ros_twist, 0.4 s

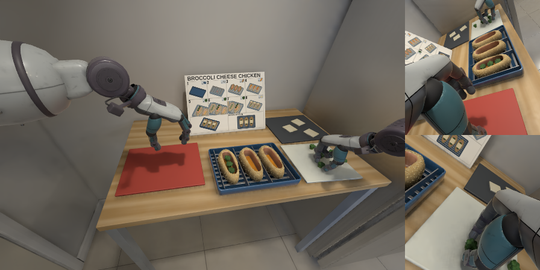R 585 -552 893, 0 0 -100, 100 1 0, 11, tips 22 35 153, 24 78 155, 9 55 93. L 639 35 1029, -1 1 -100, -29 96 1, 67, tips 22 -14 153, 30 -101 155, 6 -102 155. Base. Camera 233 -12 1367, 78 -11 -61, -14 -99 0

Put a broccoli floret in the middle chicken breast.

right_twist: {linear: {x: 0.000, y: 0.000, z: 0.005}, angular: {x: 0.00, y: 0.00, z: 0.00}}
right_gripper: {position: 0.000}
right_thumb: {thumb_x: 0.002, thumb_y: 0.010, thumb_z: -0.004}
right_index: {index_x: 0.002, index_y: -0.009, index_z: -0.004}
right_middle: {middle_x: 0.000, middle_y: -0.002, middle_z: -0.008}
left_twist: {linear: {x: 0.000, y: 0.000, z: 0.000}, angular: {x: 0.00, y: 0.00, z: 0.00}}
left_gripper: {position: 0.068}
left_thumb: {thumb_x: 0.000, thumb_y: 0.000, thumb_z: 0.000}
left_index: {index_x: 0.000, index_y: 0.000, index_z: 0.000}
left_middle: {middle_x: 0.000, middle_y: 0.000, middle_z: 0.000}
cmd_vel: {linear: {x: 0.000, y: 0.000}, angular: {z: 0.000}}
